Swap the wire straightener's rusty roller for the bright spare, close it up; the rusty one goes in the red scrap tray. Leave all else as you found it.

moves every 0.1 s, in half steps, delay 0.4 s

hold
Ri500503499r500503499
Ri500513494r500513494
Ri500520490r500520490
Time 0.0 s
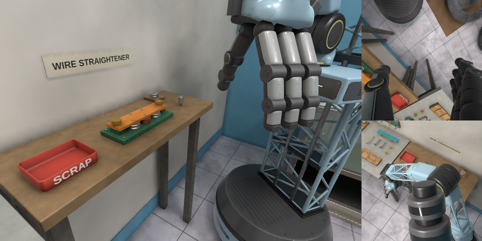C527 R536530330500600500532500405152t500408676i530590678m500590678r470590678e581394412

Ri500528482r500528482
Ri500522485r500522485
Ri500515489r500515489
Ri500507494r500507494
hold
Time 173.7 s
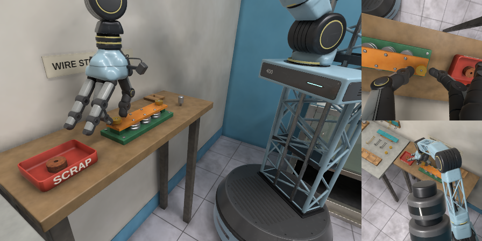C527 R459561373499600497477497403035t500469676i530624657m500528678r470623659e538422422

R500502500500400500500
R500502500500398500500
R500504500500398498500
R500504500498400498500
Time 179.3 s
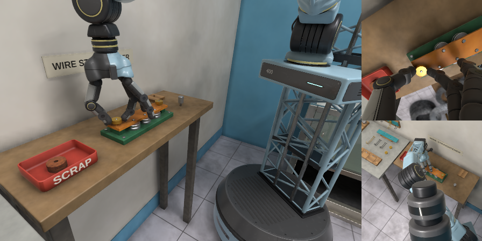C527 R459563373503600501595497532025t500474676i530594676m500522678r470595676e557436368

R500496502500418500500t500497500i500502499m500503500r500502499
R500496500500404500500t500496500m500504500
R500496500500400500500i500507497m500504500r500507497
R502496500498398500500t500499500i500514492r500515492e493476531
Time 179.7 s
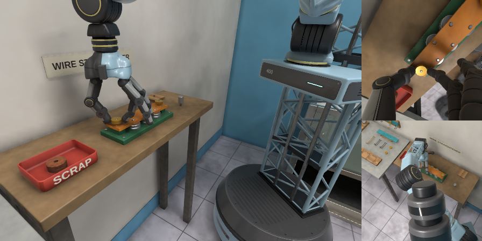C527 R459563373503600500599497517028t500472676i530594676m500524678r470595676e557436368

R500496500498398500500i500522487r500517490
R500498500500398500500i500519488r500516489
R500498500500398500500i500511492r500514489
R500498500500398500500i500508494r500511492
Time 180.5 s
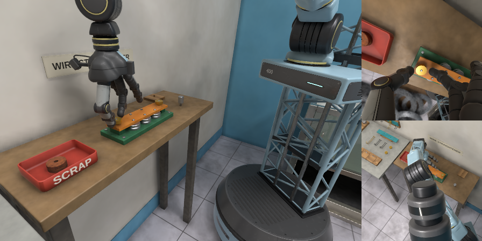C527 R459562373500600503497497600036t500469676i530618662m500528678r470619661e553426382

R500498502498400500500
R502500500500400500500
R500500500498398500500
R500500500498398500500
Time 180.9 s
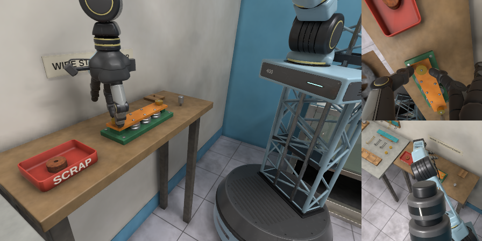C527 R459562373498600503431497572036t500469676i530624657m500528678r470624657e550422392

R500498500498400500500
R500500500500400500500
R500500500500398500500
R500500500500398498500
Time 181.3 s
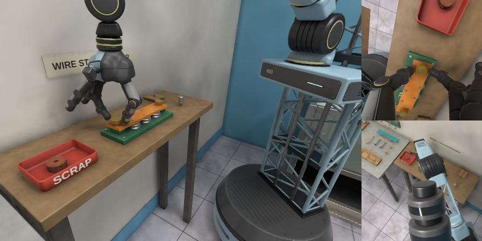C527 R459562373497600501400497507036t500469676i530624657m500528678r470625657e546420402

R500500500498400498500
R500500500498400500500
R502500502498400500500
R502500500500398500500
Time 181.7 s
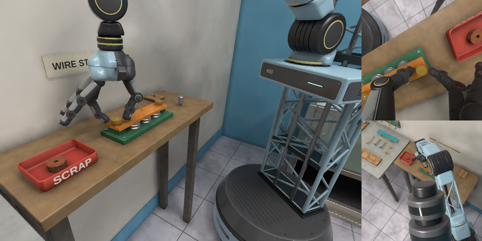C527 R459562373497600499421497438036t500469676i530624657m500528678r470625657e542420412

R500500500500398500500
R500500500498398500500
R500500502498400498500
R500502502500400498500
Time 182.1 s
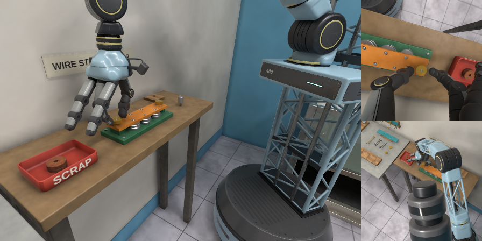C527 R459562373499600497482497402036t500469676i530624657m500528678r470625657e538422422

R500502500500400500500
R500502500498398500500
R500502502498398500500
R500504500500398500500
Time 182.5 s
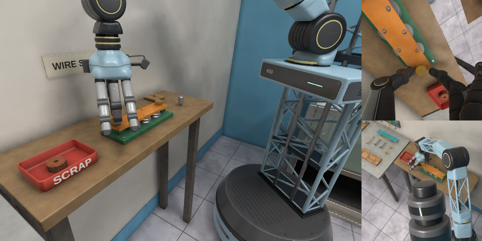C527 R459562373502600497553497415036t500469676i530624657m500528678r470625657e533425431

R502504498500400500500
R500502498500400500500t500501500m500499500
R500504502498400500500t500505500m500496500
R500502500498400500500t500506500m500495500
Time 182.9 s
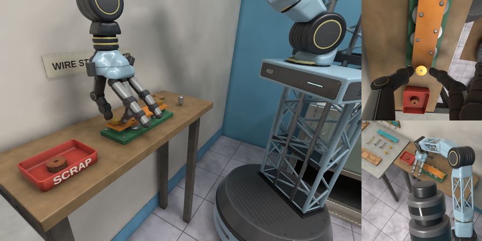C527 R459562374503600499596497473036t500469676i530624657m500528678r470625657e528430439

R500502500500420500500t500506500m500495500
R500500500500458500500t500506500m500495500
Rt500502499m500497499r500499501
Rt500505498i500496504m500493498r500496504
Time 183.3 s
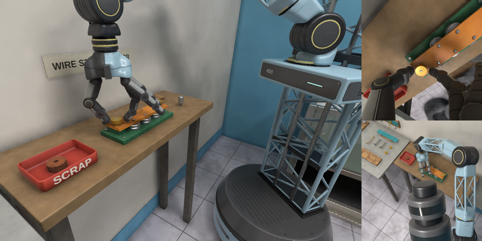C527 R459563374503600501590497544032t500471676i530624657m500526678r470625657e524436446

Rt500509496i500493506m500488495r500493506
R502500498500514500500t500510496i500493506m500487495r500493506
R502500498500542500500t500511496i500492506m500487495r500492506
R502500500500570500500t500511497i500492506r500492506
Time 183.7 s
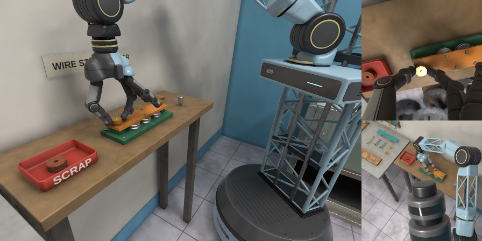C527 R459563374503600502574497567025t500474676i530624657m500522678r470624657e523437447

R502500500500590500500i500492506r500492506
R502498500502598500500t500510497i500492505r500492505
R502498500502602500500i500492505r500492505
R500500500500602500500i500492505r500494504
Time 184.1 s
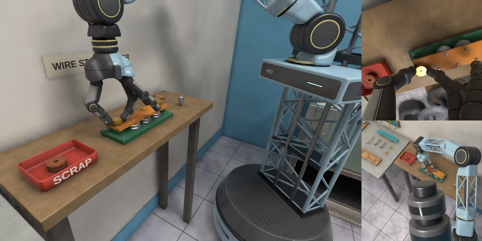C527 R459563374503600501586497552023t500475675i530616664m500521677r470616664e525435445

R500500500500602500500i500492505r500493504
R500500500500600500500
R502498500500600500500r500498501
R502498500500602500500r500498501
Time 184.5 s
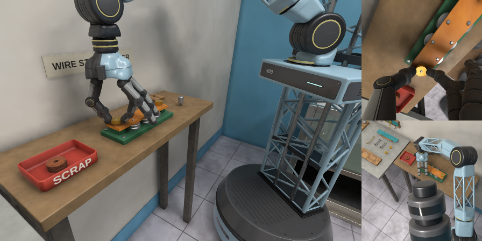C527 R459563373503600499599497484023t500475676i530606671m500521677r470606671e528430438

R500500500502602500500
R500500500502602498500
R500498500500600500500
R500498500500600500500t500510497m500487496r500498501
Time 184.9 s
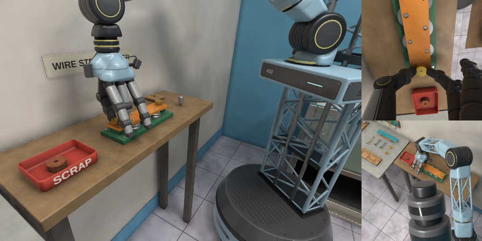C527 R459563373502600497563497422023t500475676i530600675m500521677r470601674e533425430

R502500500500602500500
R500500500502602500500
R500498500502600500500
R500500500502600500500
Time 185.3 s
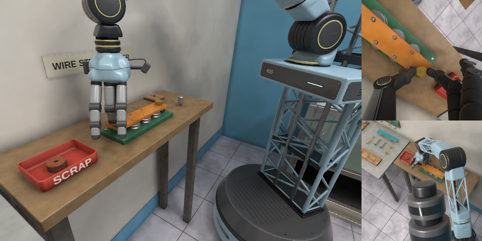C527 R459563373499600496495496400023t500475676i530599675m500521677r470600675e537422421

R500500500500602500500
R500500500500602500500
R500500500502600500500
R500500500502600500500
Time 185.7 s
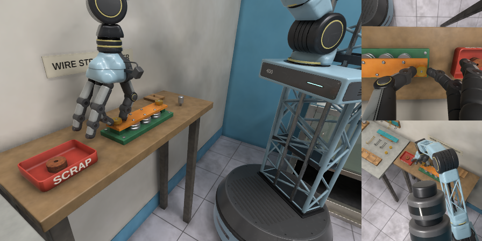C527 R459563373498600498429497429023t500475676i530599675m500521678r470598675e542421411

R500500500502602500500
R500498500502602500500
R500500500502600500500
R500500502500600500500
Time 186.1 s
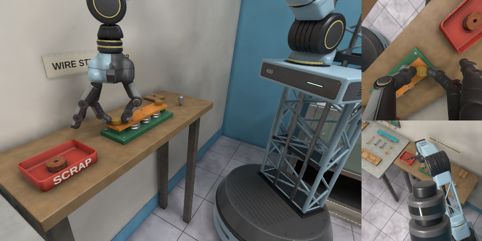C527 R459563373497600500400497495023t500475676i530599675m500521678r470598675e546421401

R502500502500602502500
R502500502502602500500
R502498500502600500500
R500500500500600500500
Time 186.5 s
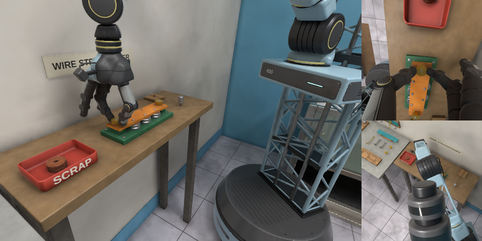C527 R459563373498600502422497563023t500475676i530599675m500521678r470598675e550424390

R500500500500602500500
R500500500502602500500
R500500500502600500500
R502498502502600500500
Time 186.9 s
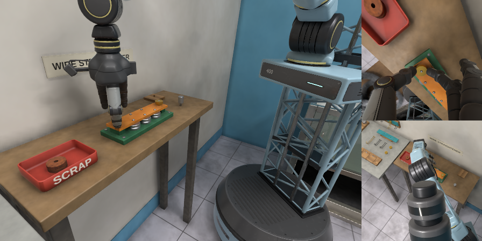C527 R459563373500600503484497599023t500475676i530599675m500521678r470598675e553427381

R502500502500602500500
R502500500500602500500
R500500500500598500500t500507498m500492497
R500500500502588500500t500502500m500498500
